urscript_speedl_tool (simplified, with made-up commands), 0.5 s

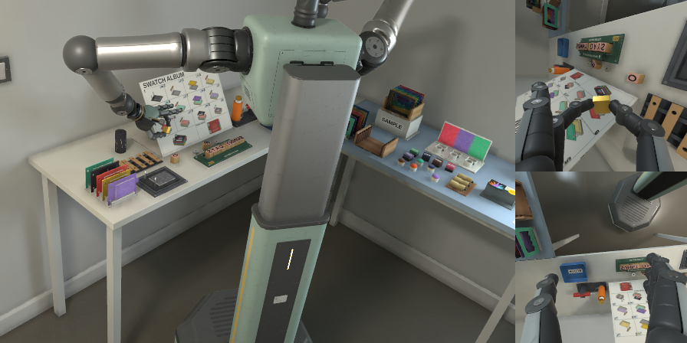R 283 708 1831, 0 100 0, -66 0 -76, 126, tips 0 -75 145, 23 74 147, 0 74 147, -23 74 147. L -202 937 1669, 55 62 56, -32 78 -54, 20, tips 0 20 144, 23 -85 143, 0 -18 146, -23 -87 141. Base. Camera 1074, 8 54 84, 99 -15 0

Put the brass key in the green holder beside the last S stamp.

right: speedl(in_tool([0.000, -0.001, 0.000, 0.00, 0.00, 0.00]), a=5)
right: rq_move(0)
right: set_thumb([0.000, 0.000, 0.000])
right: set_index([0.000, 0.000, 0.000])
right: set_middle([0.000, 0.000, 0.000])
right: set_ring([0.000, 0.000, 0.000])
left: speedl(in_tool([0.100, -0.030, 0.121, 0.43, 0.06, -1.48]), a=5)
left: rq_move(244)
left: set_thumb([0.000, 0.000, 0.000])
left: set_index([0.000, 0.000, 0.000])
left: set_middle([0.000, 0.000, 0.000])
left: set_ring([0.000, 0.000, 0.000])
set_base([0.000, 0.000, 0.000])
